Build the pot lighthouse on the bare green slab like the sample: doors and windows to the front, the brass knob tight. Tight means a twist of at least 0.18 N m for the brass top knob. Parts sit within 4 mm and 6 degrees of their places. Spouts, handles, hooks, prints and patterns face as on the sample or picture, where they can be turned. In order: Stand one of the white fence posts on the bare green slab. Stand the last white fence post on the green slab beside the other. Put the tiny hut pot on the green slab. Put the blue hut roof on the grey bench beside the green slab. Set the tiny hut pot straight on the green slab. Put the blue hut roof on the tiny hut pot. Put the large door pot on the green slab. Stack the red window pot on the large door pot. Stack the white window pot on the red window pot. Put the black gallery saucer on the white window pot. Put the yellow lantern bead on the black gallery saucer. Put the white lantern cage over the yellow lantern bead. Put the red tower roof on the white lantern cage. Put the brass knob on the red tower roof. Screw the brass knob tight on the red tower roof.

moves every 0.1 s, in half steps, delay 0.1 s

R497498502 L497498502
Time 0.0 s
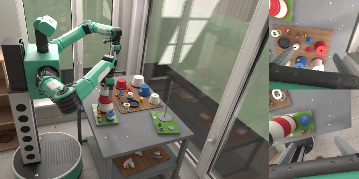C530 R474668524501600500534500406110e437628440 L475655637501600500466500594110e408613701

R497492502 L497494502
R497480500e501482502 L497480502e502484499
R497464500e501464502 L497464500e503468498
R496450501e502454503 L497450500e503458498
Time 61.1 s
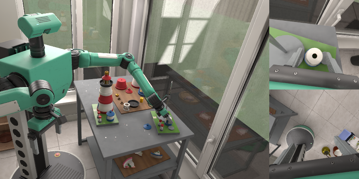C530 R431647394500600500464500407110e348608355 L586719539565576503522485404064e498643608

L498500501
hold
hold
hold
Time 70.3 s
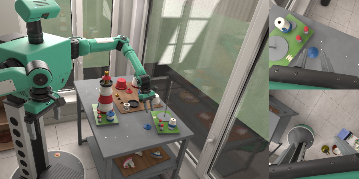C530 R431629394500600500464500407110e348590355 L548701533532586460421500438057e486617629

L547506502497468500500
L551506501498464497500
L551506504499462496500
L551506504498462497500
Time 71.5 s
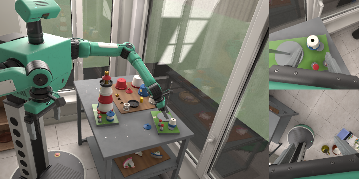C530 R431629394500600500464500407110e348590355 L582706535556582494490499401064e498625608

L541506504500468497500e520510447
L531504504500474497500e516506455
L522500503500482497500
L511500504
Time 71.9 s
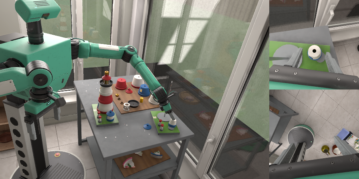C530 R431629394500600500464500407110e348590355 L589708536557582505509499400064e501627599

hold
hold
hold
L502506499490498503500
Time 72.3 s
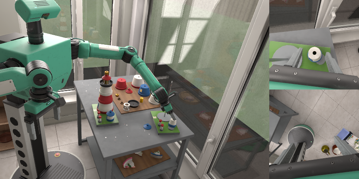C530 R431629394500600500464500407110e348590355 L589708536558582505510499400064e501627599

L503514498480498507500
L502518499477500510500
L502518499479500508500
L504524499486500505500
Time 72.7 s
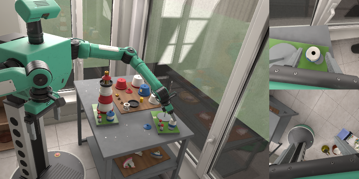C530 R431629394500600500464500407110e348590355 L591711535553585493511485402064e500630601

L507532500
L506530498
L506522498
L503512500
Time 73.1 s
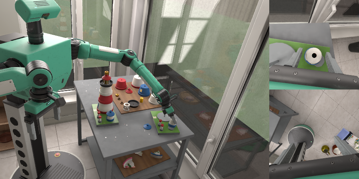C530 R431629394500600500464500407110e348590355 L592718535552585492511484402064e501634598

L498502501
hold
L498498501500500500477
L498498501
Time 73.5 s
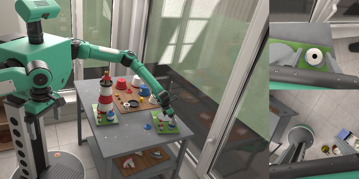C530 R431629394500600500464500407110e348590355 L592719535552585492511484402051e501634598

hold
hold
hold
L498498501500500500493
hold
L498498501500500500504
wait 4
L497492500508500497500
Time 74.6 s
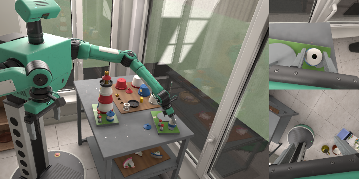C530 R431629394500600500464500407110e348590355 L592719535552585492511484402046e501634598

L497488500518500494500
L498484497524500495500
L496484498522498496500
L496482495514494495500
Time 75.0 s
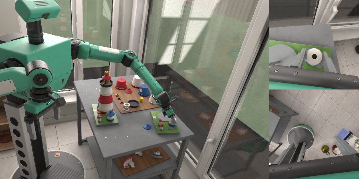C530 R431629394500600500464500407110e348590355 L592716534555584504511498401046e502632594

L496482491505490494500
L494490492501482494500e508496474
L492496493500474497500
L494498492502468499500
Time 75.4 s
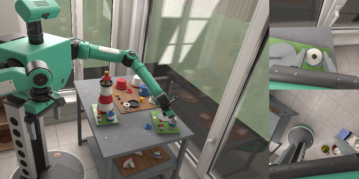C530 R431629394500600500464500407110e348590355 L591714533556582513524499403046e504631589

L493498490500468500500
L491498492500468500500
L492498493500468500500
L491498492500468500500
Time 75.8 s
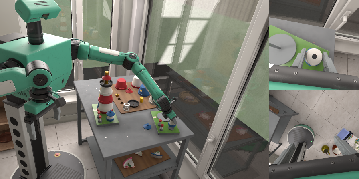C530 R431629394500600500464500407110e348590355 L590714530551582526546499411046e505633581

L491498492500470500500
L492498493500474500500
L495498496500482500500
L496496498500490500500
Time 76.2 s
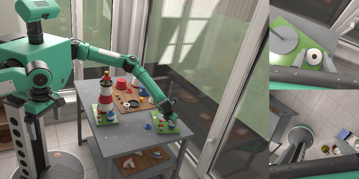C530 R431629394500600500464500407110e348590355 L589714529545582535562499422046e505635574

R498498504 L497496502
hold
hold
hold
hold
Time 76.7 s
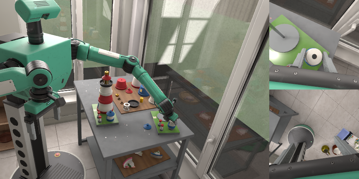C530 R431629394500600500464500407110e348590355 L589714529545582536563499423046e505635573

L500498503
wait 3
L498500501
L500504503
L500508503
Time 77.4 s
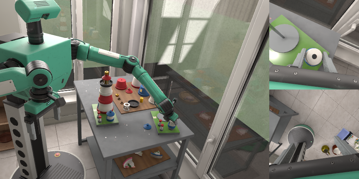C530 R431629394500600500464500407110e348590355 L589715529545582536563499423046e505635573

L500510503
L498510501
L498510501
L498510501
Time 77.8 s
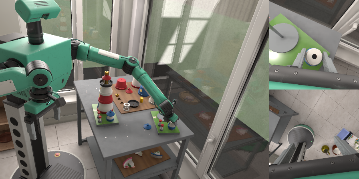C530 R431629394500600500464500407110e348590355 L589717529545582536563500423046e505636572

L497510502
L498508504
L500508503
L500510503
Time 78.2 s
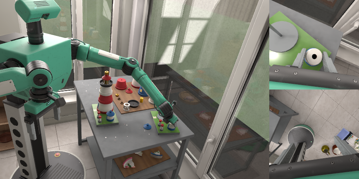C530 R431629394500600500464500407110e348590355 L589719529545582536563499423046e505638571

L497512502
hold
hold
L500500503
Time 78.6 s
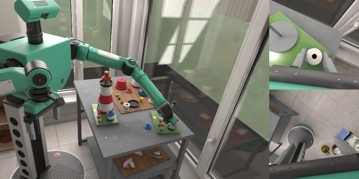C530 R431629394501600500464500407110e348590355 L589719529545581536563499423046e505638571

hold
hold
hold
hold
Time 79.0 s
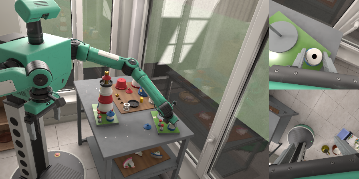C530 R431629394500600500464500407110e348590355 L589719529545582536563499423046e505638571

hold
L497502502500500500513
hold
hold
hold
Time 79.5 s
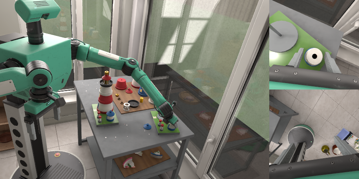C530 R431629394500600500464500407110e348590355 L589720529545582536563500423059e505638571

L496484501
L490462497
L473444498500504500500
L447438500498510501500
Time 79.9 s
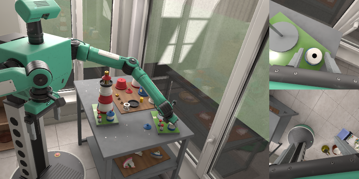C530 R431629394500600500464500407110e348590355 L588715528545582536563499422059e505634575

L423446508497516502500
L406462511496520505500
L397486513496524508471
L394512512496524508500e484492565
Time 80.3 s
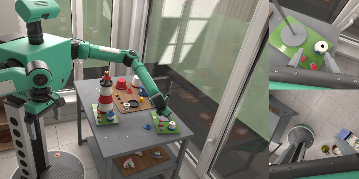C530 R431629394500600500464500407110e348590355 L571705529548583529553499415059e503627593

L400534510498522507500
L412550509498520504500
L426554508498516504500
L445544507498512504500
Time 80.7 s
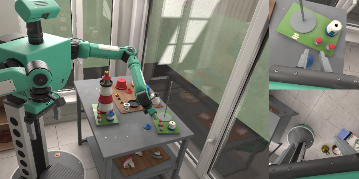C530 R431629394500600500464500407110e348590355 L552713531548585520538499408030e500630603

L465526504
L484512505500502503500
hold
L498498501
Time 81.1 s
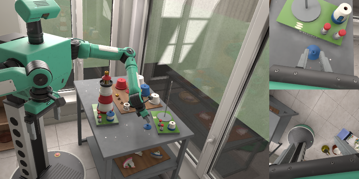C530 R431629394500600500464500407110e348590355 L546718532548586517535499406030e499631605

hold
hold
L504512502
L507526502
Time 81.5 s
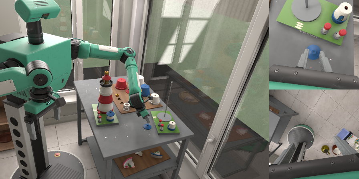C530 R431629394500600500464500407110e348590355 L546719532547586517535499406030e499632604

L508534504
L508532504e504512485
L505526504
L504516502
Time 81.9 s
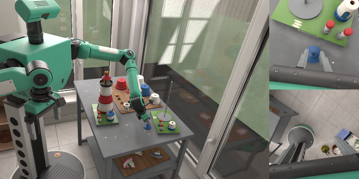C530 R431629394500600500464500407110e348590355 L548726532547586517535500406030e499635602

L502508503
L500502503
hold
L498498501500502500480
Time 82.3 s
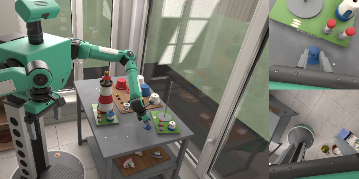C530 R431629394500600500464500407110e348590355 L548727532547586517535499406030e499635602

hold
L498498501
hold
L498498501500500500494
L498498501500500500494
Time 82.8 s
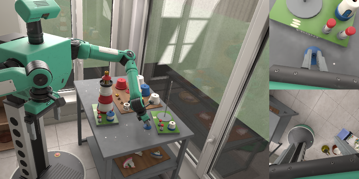C530 R431629394500600500464500407110e348590355 L548727532547586517534500406014e499635602

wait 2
L498476501
L500452500
L506426501499502498500
L514410499500506500500e500454517
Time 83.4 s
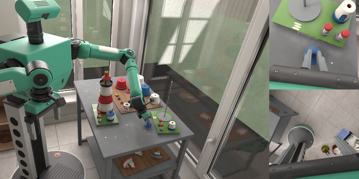C530 R431629394500600500464500407110e348590355 L549718532548586516533499406014e499631605

L530406497500510500500e503450510
L546412495500516500500
L567436492500524500500
L583462490500530500500
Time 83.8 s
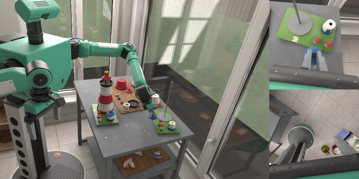C530 R431629394500600500464500407110e348590355 L559701531549586511522500402014e499622607

L590494490500534500500
L593514490499536498500e511506472
L589526488499534498500e514512462
L580528490499532498500
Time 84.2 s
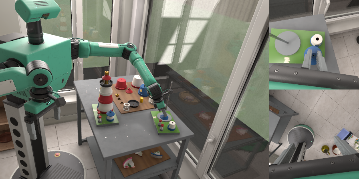C530 R431629394500600500464500407110e348590355 L578703528550587498497500400014e501623602

L562524493499526498500
L545516496499518498500
L523508498499510498500
hold
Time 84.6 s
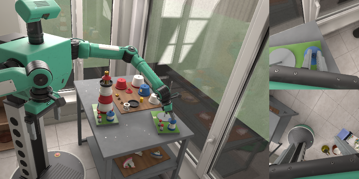C530 R431629394500600500464500407110e348590355 L589707527550586491483499402014e502626597

hold
hold
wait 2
L497500500
hold
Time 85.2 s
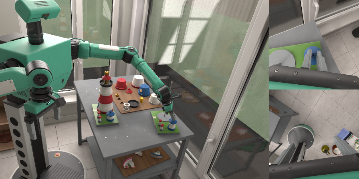C530 R431629394500600500464500407110e348590355 L589707527550586491482499402014e502626597

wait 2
L498500501
L498504501
L498508501
L498510501
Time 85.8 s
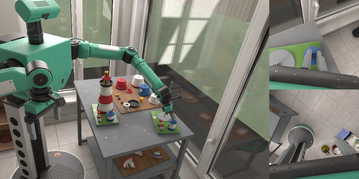C530 R431629394500600500464500407110e348590355 L589708527550586491482499402014e502627596

L498510501
L498510501
L498510501
L498510501
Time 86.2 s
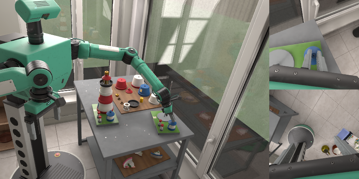C530 R431629394500600500464500407110e348590355 L589710527550586491482499402014e502628596

L497512502
hold
L497512502501500502500
L498500501500500500500
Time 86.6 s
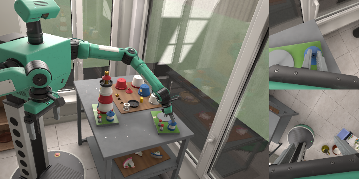C530 R431629394500600500464500407110e348590355 L589710527550586491482500402014e502629595

hold
hold
hold
hold
